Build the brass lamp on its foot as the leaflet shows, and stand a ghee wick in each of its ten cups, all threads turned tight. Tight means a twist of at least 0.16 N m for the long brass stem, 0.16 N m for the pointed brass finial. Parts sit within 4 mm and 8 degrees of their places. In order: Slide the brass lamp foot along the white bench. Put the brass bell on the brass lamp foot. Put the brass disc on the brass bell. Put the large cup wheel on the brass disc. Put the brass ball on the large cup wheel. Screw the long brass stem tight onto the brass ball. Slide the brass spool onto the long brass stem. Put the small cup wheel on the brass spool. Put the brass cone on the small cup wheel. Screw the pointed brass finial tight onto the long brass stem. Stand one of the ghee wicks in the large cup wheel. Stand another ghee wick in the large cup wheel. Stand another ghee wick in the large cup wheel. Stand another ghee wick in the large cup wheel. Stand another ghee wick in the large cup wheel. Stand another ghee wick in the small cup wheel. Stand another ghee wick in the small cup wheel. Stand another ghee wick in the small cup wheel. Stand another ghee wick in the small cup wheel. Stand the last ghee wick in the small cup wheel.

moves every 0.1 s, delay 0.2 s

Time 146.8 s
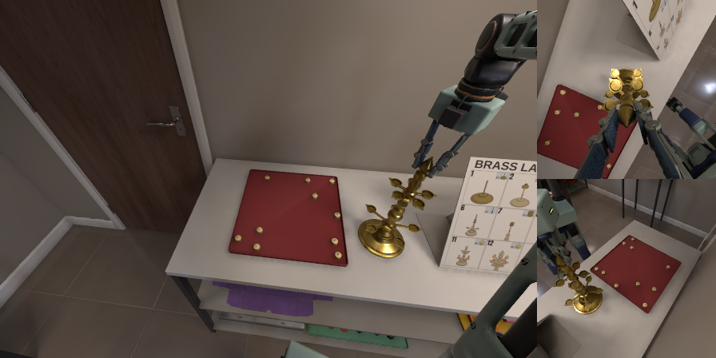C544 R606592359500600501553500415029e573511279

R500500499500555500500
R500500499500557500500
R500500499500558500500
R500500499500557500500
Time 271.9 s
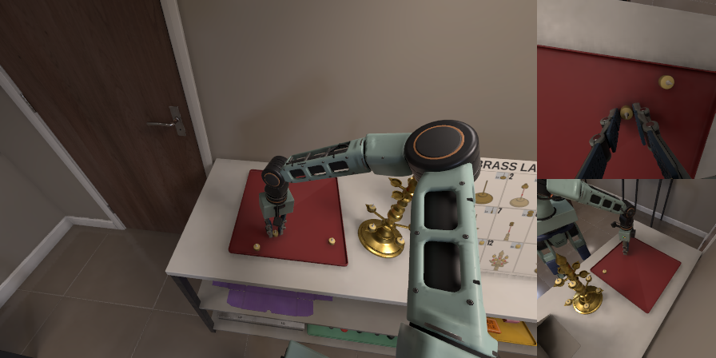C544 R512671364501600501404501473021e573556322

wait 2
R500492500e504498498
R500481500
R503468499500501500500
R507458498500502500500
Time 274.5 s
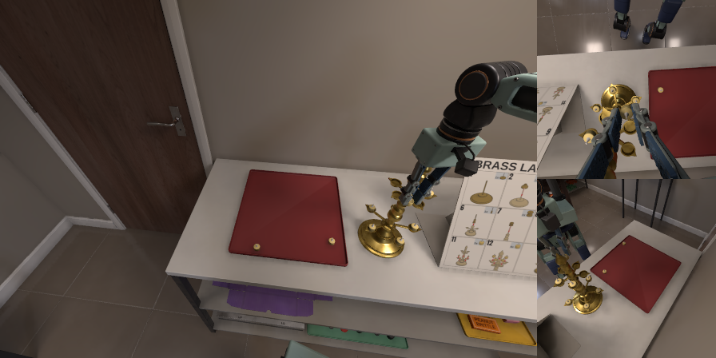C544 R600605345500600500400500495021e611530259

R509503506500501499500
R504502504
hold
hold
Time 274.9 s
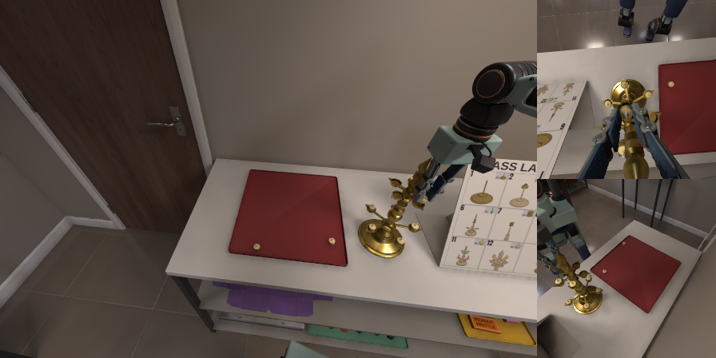C544 R606607348500600500400500496021e612532261

hold
R499503500
R499507500
R500509500
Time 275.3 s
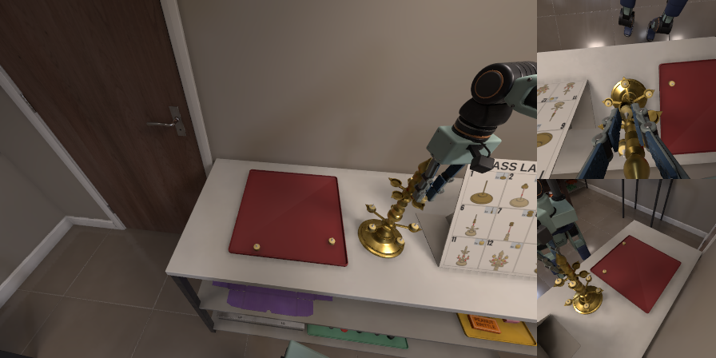C544 R606608348501600500400501496021e612532261

R500508500
R500505500
R500502500500500500511
hold
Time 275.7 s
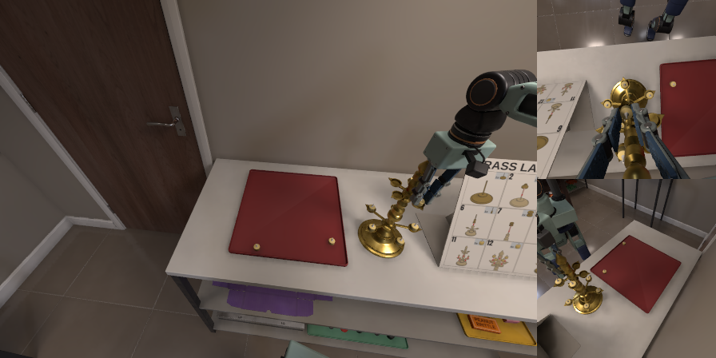C544 R606610348501600500400501496021e613533261

hold
hold
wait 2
R500493496
R500486492
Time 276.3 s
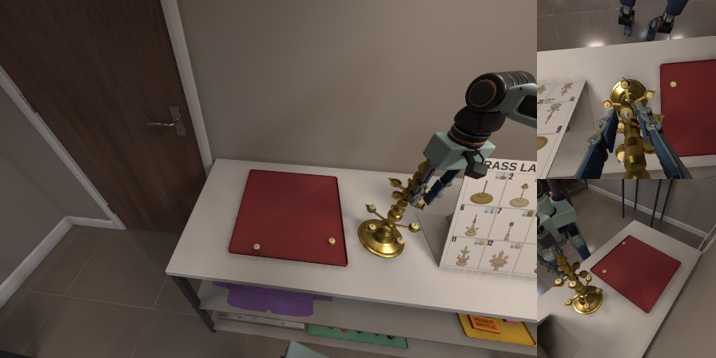C544 R606610348501600500400501496032e613533262

R496481489e496492489
R490480490500501500500e495492491
R480485497
R469493503
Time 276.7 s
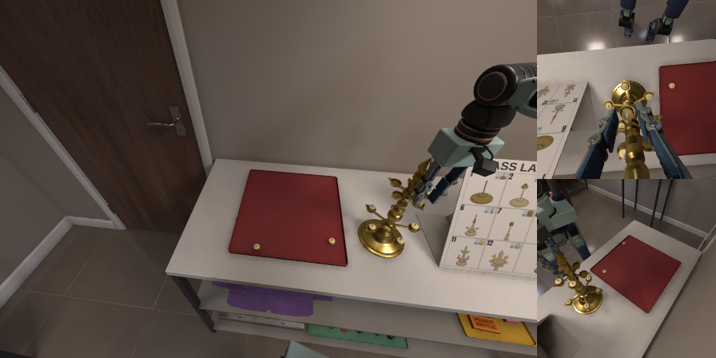C544 R605604345501600500400501496032e611529257

R460504507499501500500
R456513506499502500503e491496516
R454519504500502500503e493498516
R453521503e492497517
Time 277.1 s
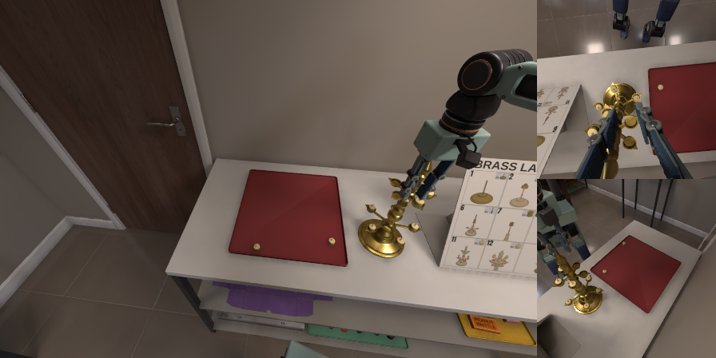C544 R590603346501600499400501498032e606526262

R451523503501501501500e490498519
R452523503500502501500e489499521
R452524501e488500524
R452525501500501501500e486501526
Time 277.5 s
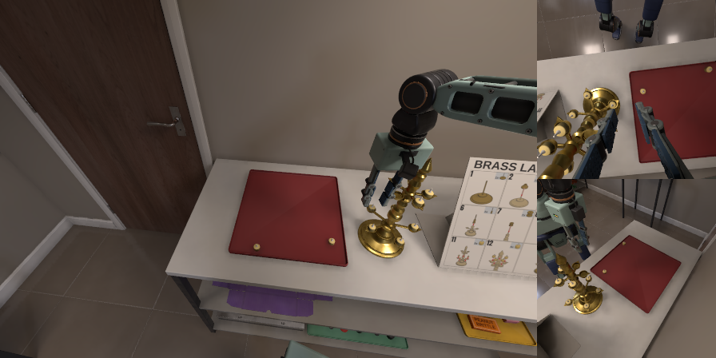C544 R567614348502600500400502501035e602525271

R453525501501501501500e485502526
R452525501501502501500e483503529
R454525501e482505530
R454526500500501500503e480507531
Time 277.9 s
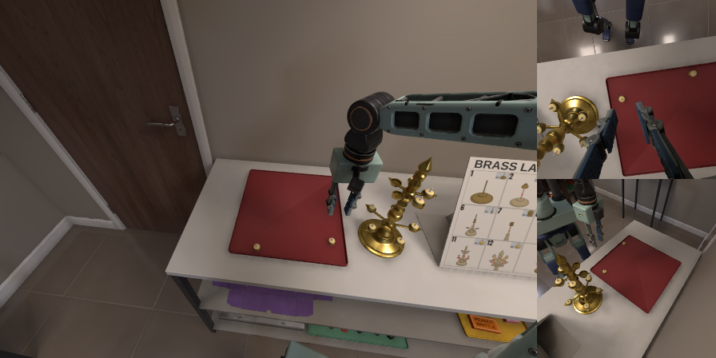C544 R549624349501600500400501503035e595525283

R453526501500501500500e477509532
R454526501501502501500e476510531
R455527501501502501500e474512531
R455527501e472514531
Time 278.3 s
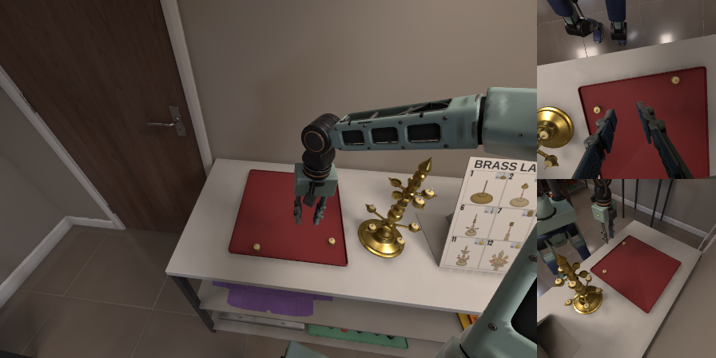C544 R528635349502600500400502505038e584529298

R456528501500501501500e470516530
R457529500e469518529
R460530500501502500500e469519526
R465529501
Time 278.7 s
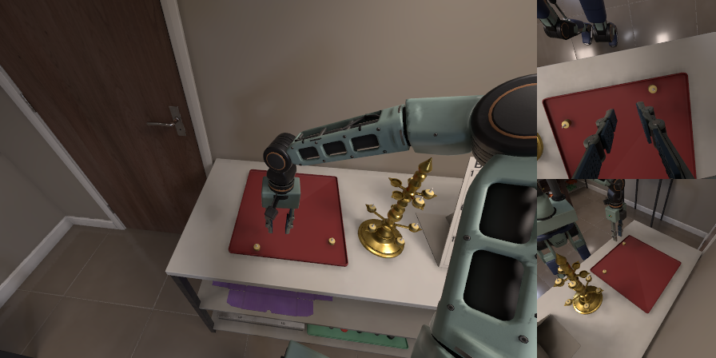C544 R509648350501600500400501507038e571536312

R478523500
R489515500
R496508500
R498504500500500501500
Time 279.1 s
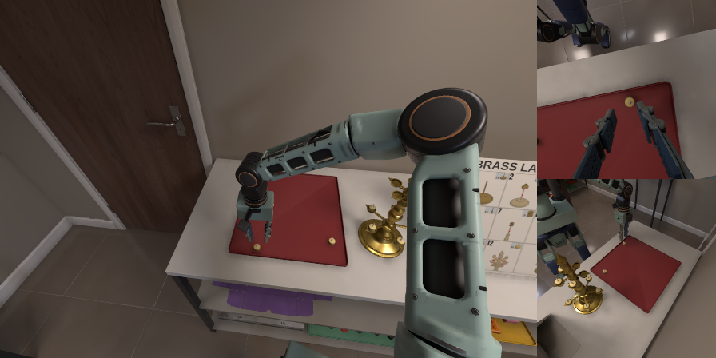C544 R496659351502600500400502509038e562543319

hold
hold
hold
R500505500
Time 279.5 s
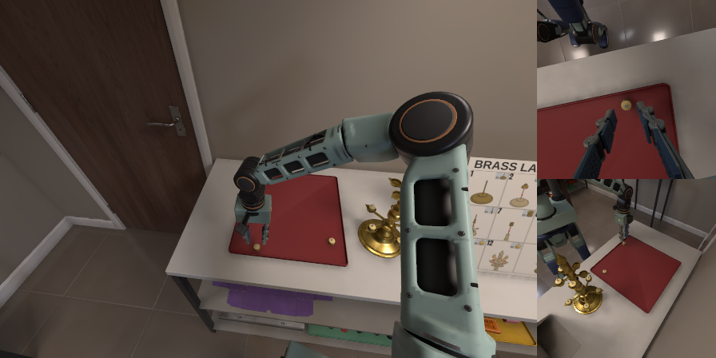C544 R495661351501600500400501509038e561544320

R500511500
R500517500
R500519500
R500517500e499511506
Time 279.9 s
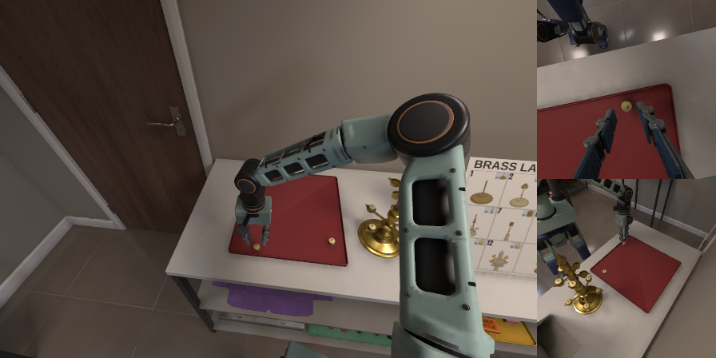C544 R495664351501600500400500508038e560546321

R500513500
R501508500
R500503500
hold
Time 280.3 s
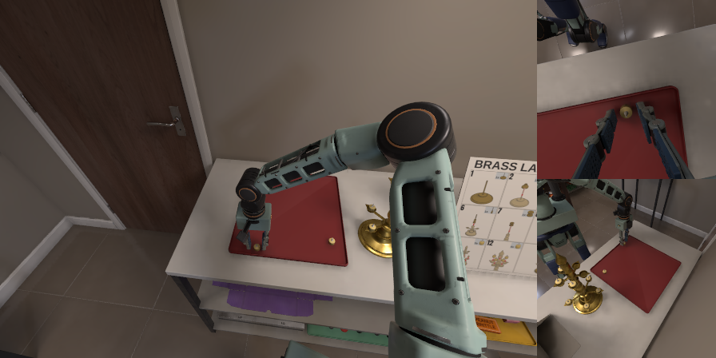C544 R495670351501600500400501509038e560549323

R500500500500501500482
hold
R500500500500500500500
hold
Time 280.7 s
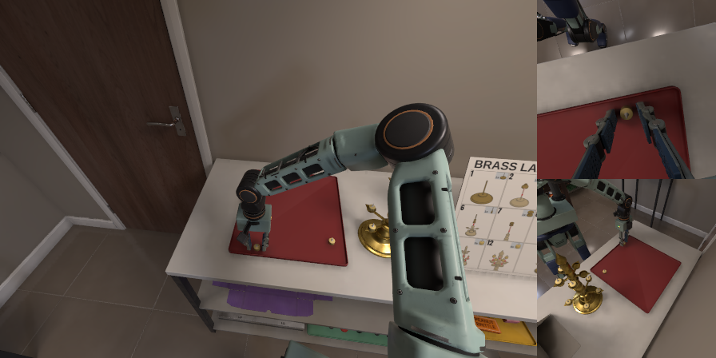C544 R495671351501600500400501509031e559549323

hold
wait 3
R500492500
R501483500
R509475500500503500500
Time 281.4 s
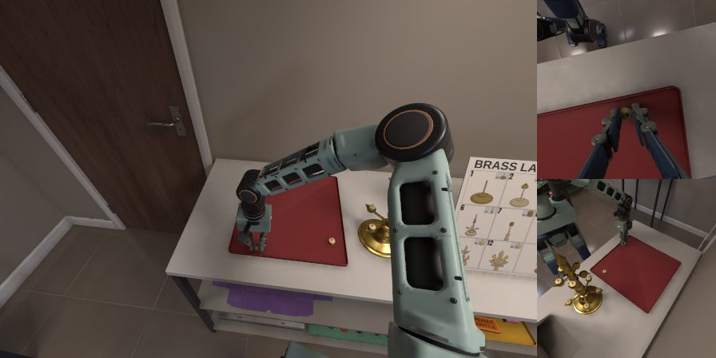C544 R495671351501600500400501509021e560548323

R519470500500506500500e519480484
R530464499500508500500e527476478
R538461499500509500500
R541461499499510500500
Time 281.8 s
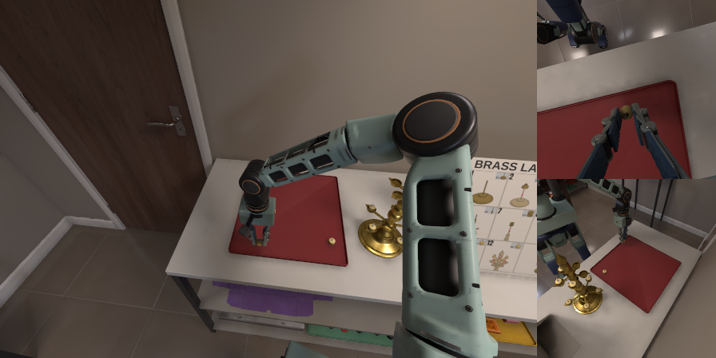C544 R501659351500600501401500515021e567539316

R542462500499510500500
R543462500499510500500e526478464
R544463499499510499500e524481464
R545464500500510499500e521482464
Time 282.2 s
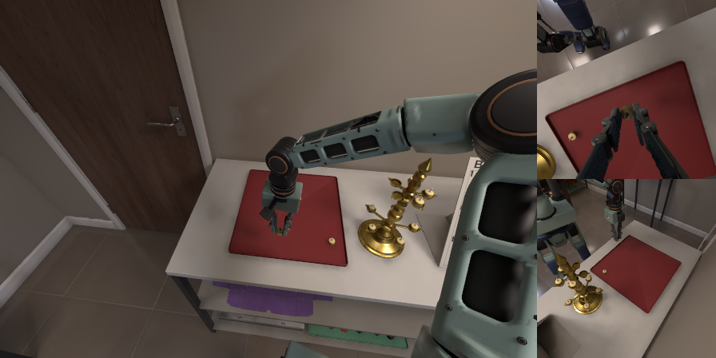C544 R521640350500600501405500531021e579528300

R543465500500510500500
R544465500499510500500
R546466501499510499500
R548468502499510499500e511492470
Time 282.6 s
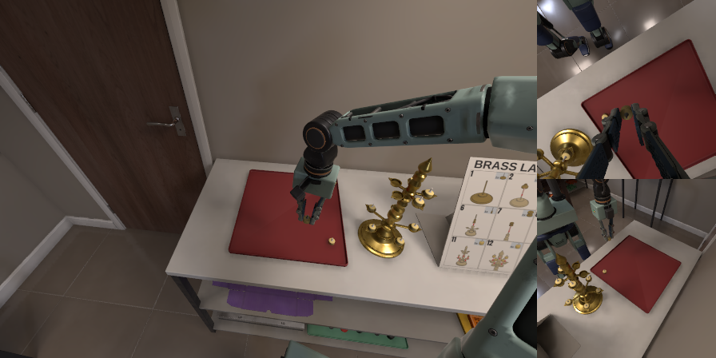C544 R538626349500600501410500544021e587520283

R548470502500509500500e512495474
R551472504500510500500e511497477
R552475505500510499500e509499483
R552482507499510499500
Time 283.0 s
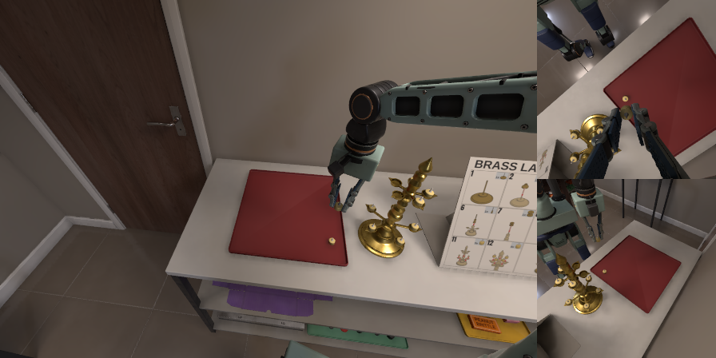C544 R559612349500600501417500556021e592517271

R553487509499510500500
R553494511500509500500
R547502511500508499500e513512504
R533505510500506499500
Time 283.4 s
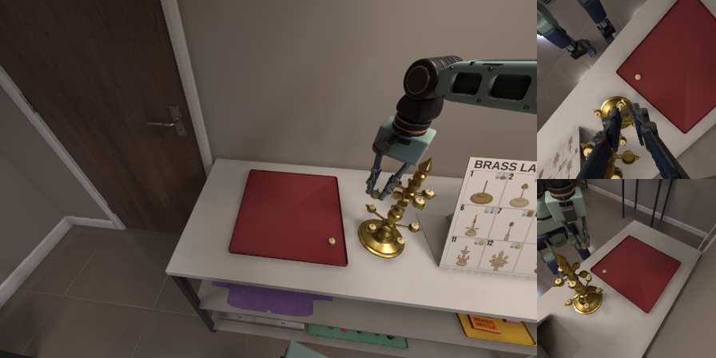C544 R582605352500600500427500568021e596519267

R519506507500504499500
R510504504
R504502502
hold
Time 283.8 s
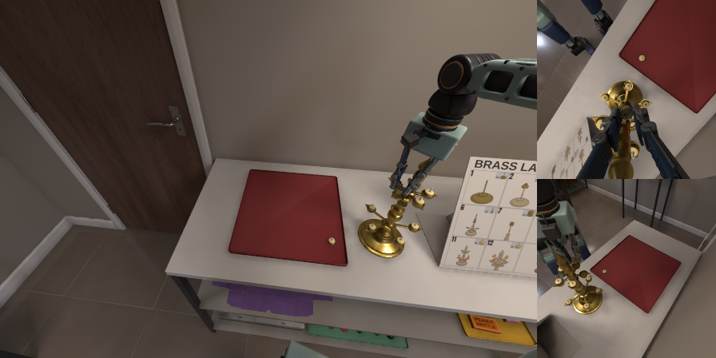C544 R595606355500600499433501574021e600522270

R500500500
hold
hold
R499503500
R499507500
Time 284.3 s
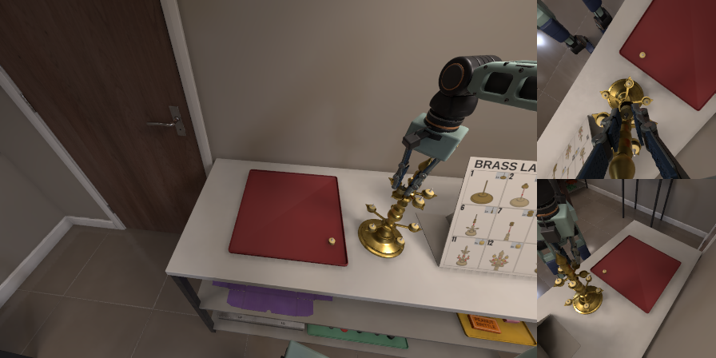C544 R595606355501600500433501574021e600522270

R499509500
R500507500
R500504500
R500502500500501500511
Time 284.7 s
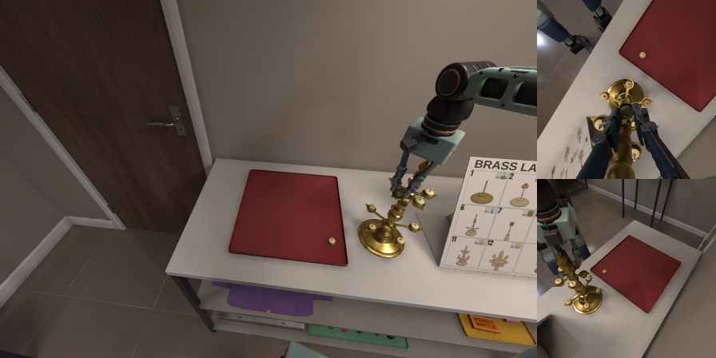C544 R595610355501600500433501574021e600523270

hold
hold
hold
hold
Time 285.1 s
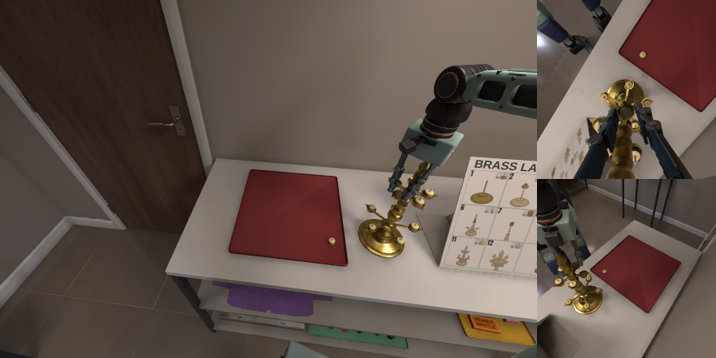C544 R595610355501600500433501574032e600523270

hold
R497493497
R492486494500499500500
R484483493500496500500e494491492
R475485493500493500500e493492494
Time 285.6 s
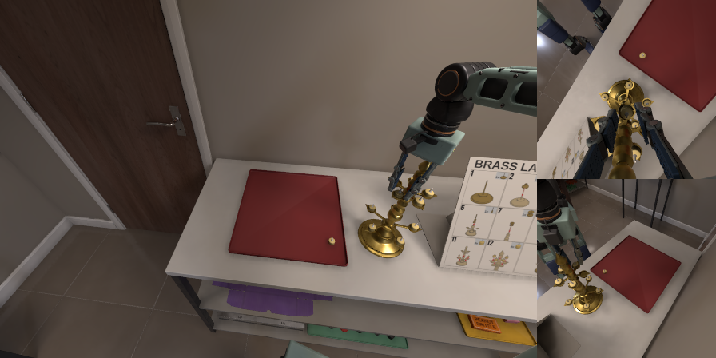C544 R593606354501600500432501573032e599521269

R464493496500490500500e491494500
R454503500500488500503e491497509
R454515503500488500500e494501515
R461526503500488500500
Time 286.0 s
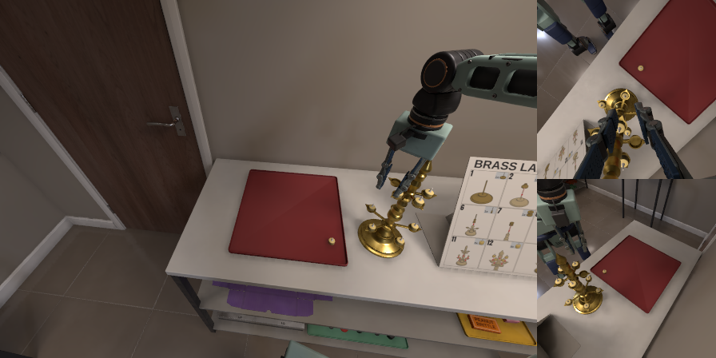C544 R579604353501600500423501564033e595519269

R471538503500487501500
R477547502500486501500e508517523
R484553502500486501500e511521524
R489554501500486501503e511523524
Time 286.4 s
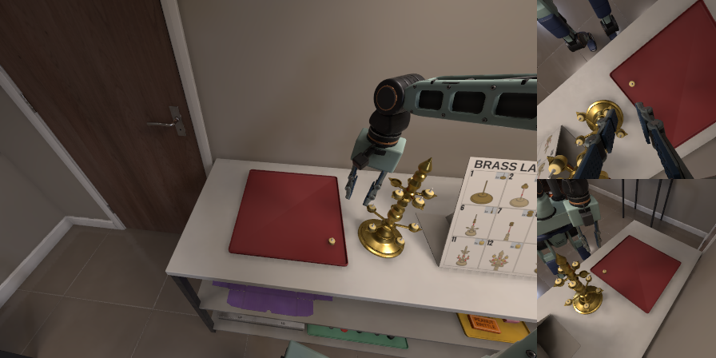C544 R564623355501600500411501545035e596523278

R493553500500487500500e510524523
R495554500501487500500e509526522
R496552500501487500500e508526521
R498547500501488500500e507525519
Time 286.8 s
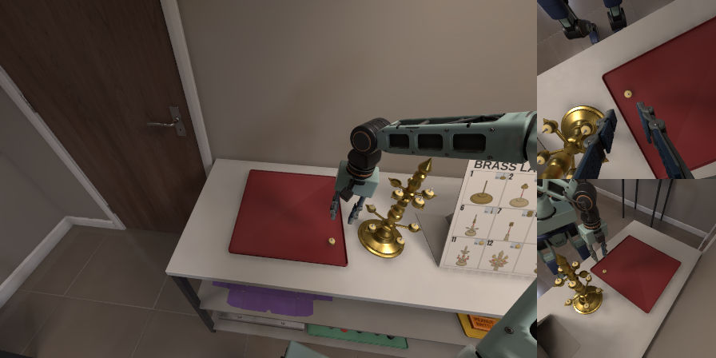C544 R561644355501600500404501529038e600534289

R499533500500492500500
R500521500500495500500
R501509500501497500500
R500504499
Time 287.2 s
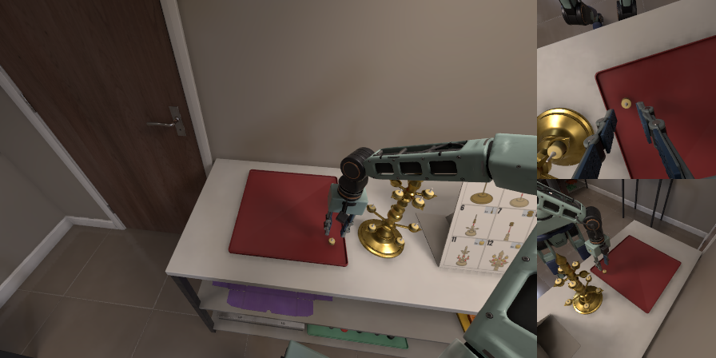C544 R560659355501600500401501515038e602542295

hold
R500500501
hold
hold
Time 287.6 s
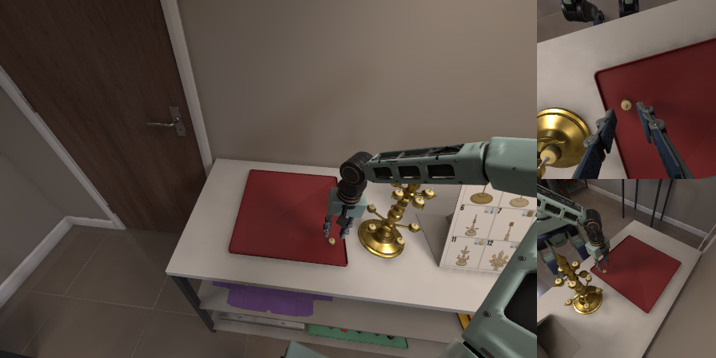C544 R560660355501600500401501514038e602543295

R500506500
R500512499
R500517499
R500519500
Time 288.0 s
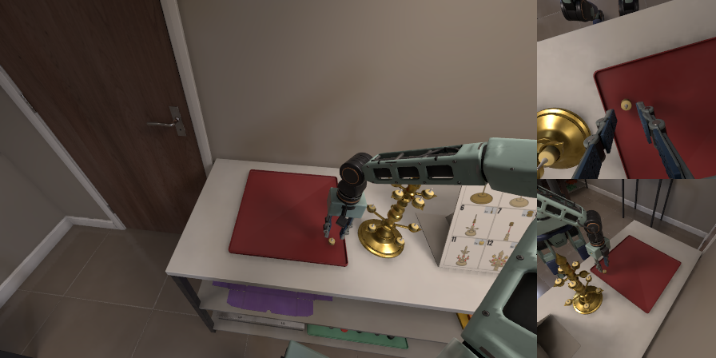C544 R561663355501600500401501514038e602544297

R501517501
R500513500
R500507500e503507502
R500503500e503505500
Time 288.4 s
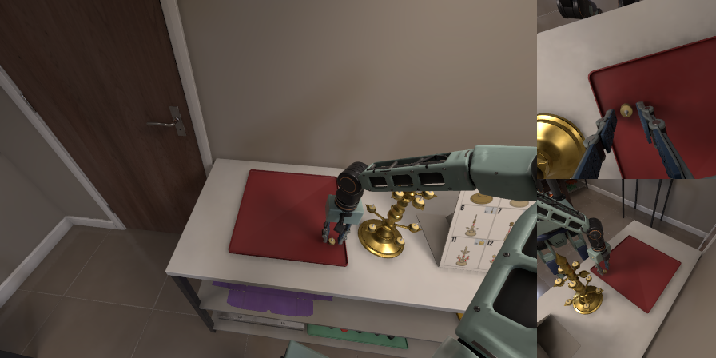C544 R561670355501600500401501514038e602548300

Re501502500
hold
R500500500500500500482
hold
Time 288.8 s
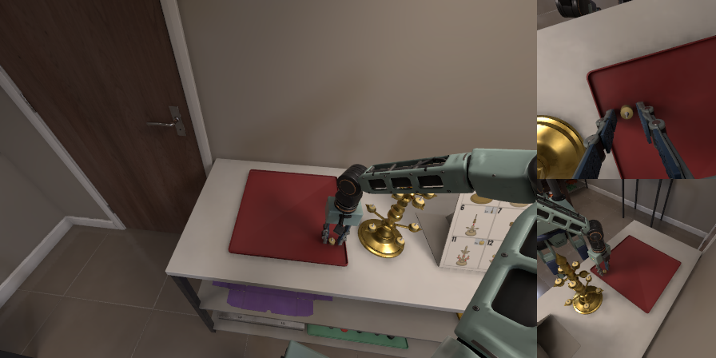C544 R561671355501600500401501514038e603549300

hold
hold
hold
hold
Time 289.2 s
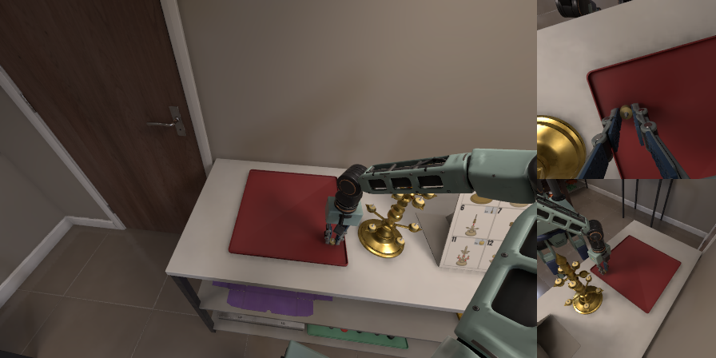C544 R561671355501600500401501514021e603549300

R499491500
R500481500500499500497
R501468500500497500496
R501458500500495500509e501480482
R502449501499494500500e501479479
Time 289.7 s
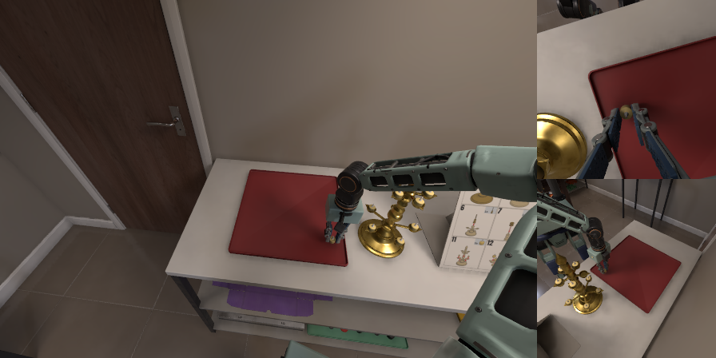C544 R561665355501600500401501513021e602544296

R504446502499494500500e500479479
R506444504499494500500e499480479
R509446505499494500500e499484482
R513445509500493500500e499487483
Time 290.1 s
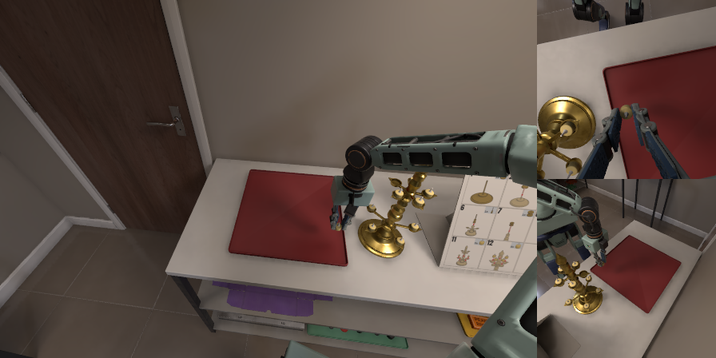C544 R562643356501600501400501504021e602535287

R517447511500493500500e499490487
R524452514499494500500
R531456518499494500500
R539464519500493500500
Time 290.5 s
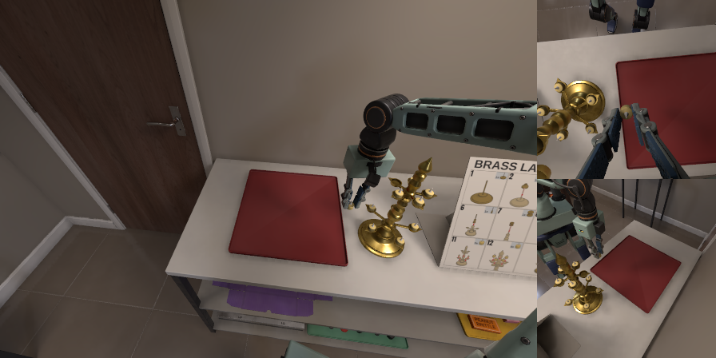C544 R568620359501600501400501494021e602530281

R544473518500493500500e507509503
R547486514500494500500e510513504
R547496511500495499500e511513503
R535502505500496499500
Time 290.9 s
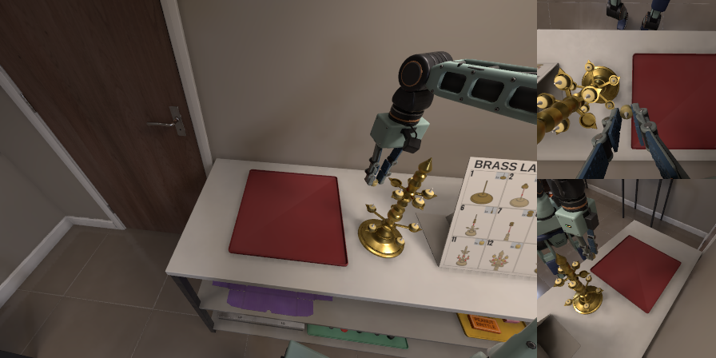C544 R585605366500600500401500484021e605533281

R522504501
R511504500500499499500
R505503500
hold
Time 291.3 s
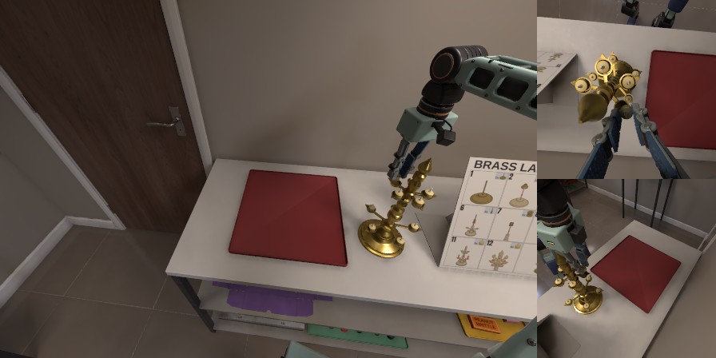C544 R599606368501600500402500479021e607536281

hold
R500500500
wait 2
R500503500
R500507500
R500508500
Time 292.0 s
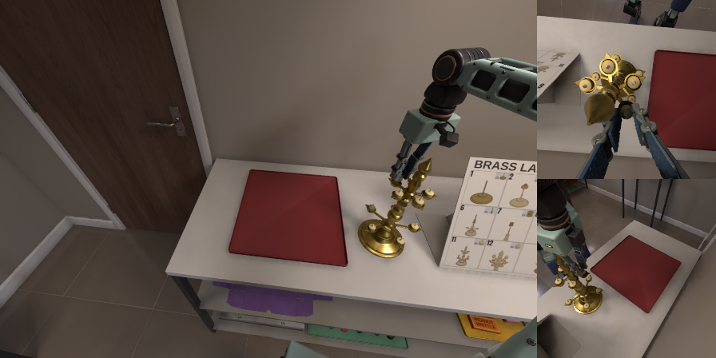C544 R599607368501600500402501479021e607537281

R500507500
R500505500
R500503500500500500511
hold
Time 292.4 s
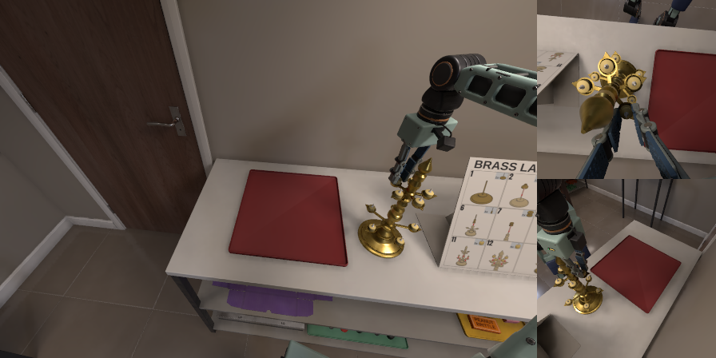C544 R599610368501600500402501479021e608537282

hold
hold
hold
hold
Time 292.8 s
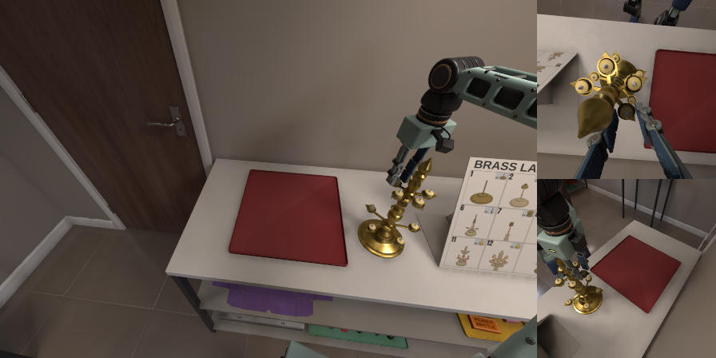C544 R599610368501600500402501479032e608537282

R500492500
R500484500
R500474500e495494498
R499469500501500500507e494493499
R495471500e494491497
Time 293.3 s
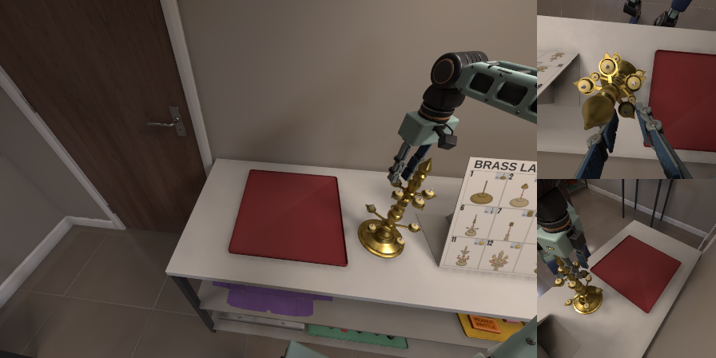C544 R599606368501600500402501479032e607536281

R488478498502500500522
R476489497504501501500
R466496496505501501522
R458502496506501502500
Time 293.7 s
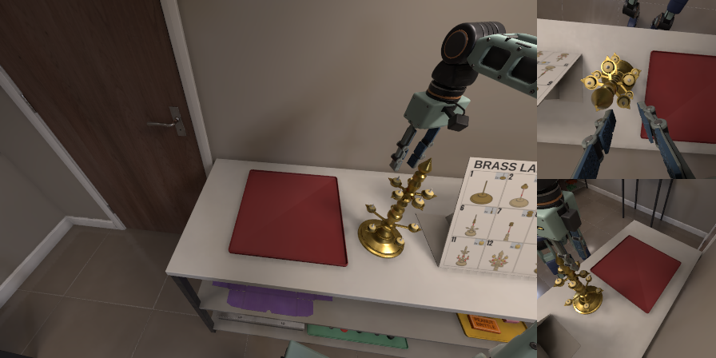C544 R595595367501600503402501480053e604531278

R456505496506502502524e496491488
R458507495506502502500e496492491
R463507496505501501514e495492493
R472505497504500501500
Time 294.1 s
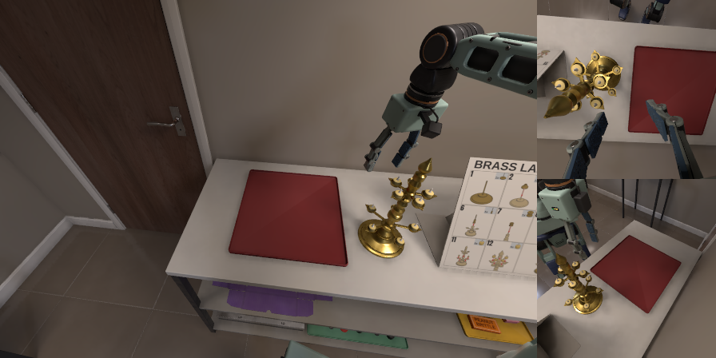C544 R577596366499599511402501482082e602526274

R483503498502500501500
R492502499501500502500
R496501500
hold
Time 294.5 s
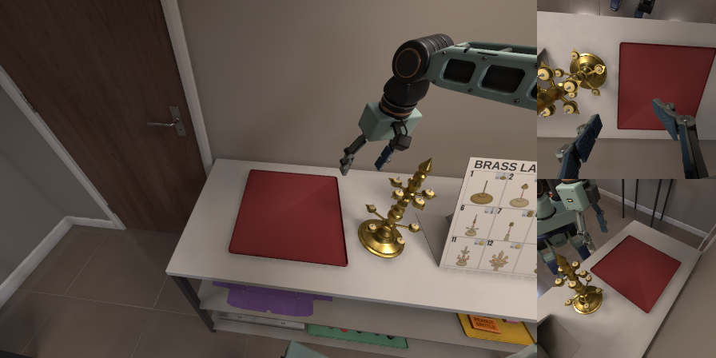C544 R567598365499599517401502483090e600524272

R499500500500500500500
hold
hold
hold
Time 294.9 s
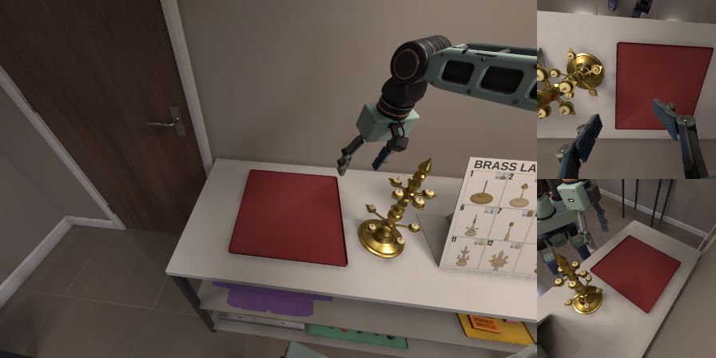C544 R566598365498599517401501483090e600524272

hold
hold
hold
hold
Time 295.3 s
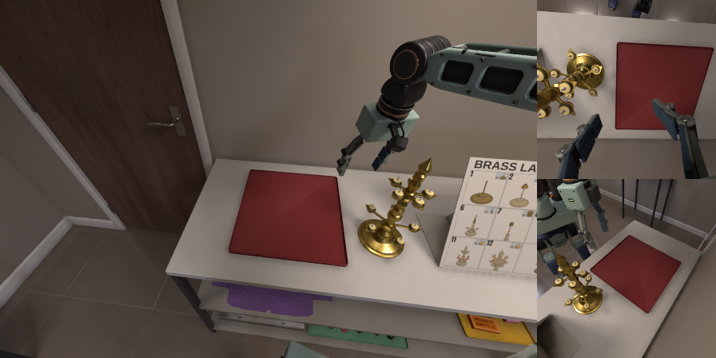C544 R566598365498599517401501483090e600524272

hold
hold
hold
hold
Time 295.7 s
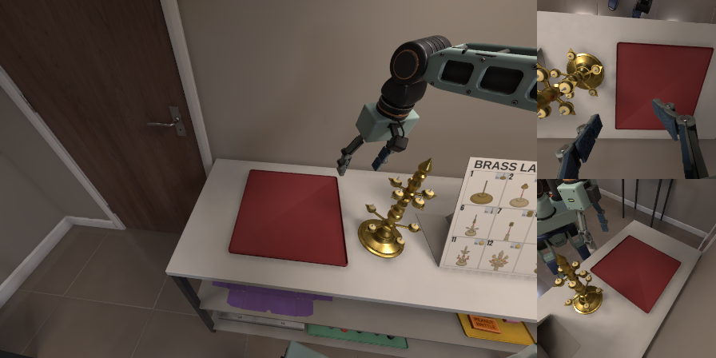C544 R566598365498599517401501483090e600524272

done
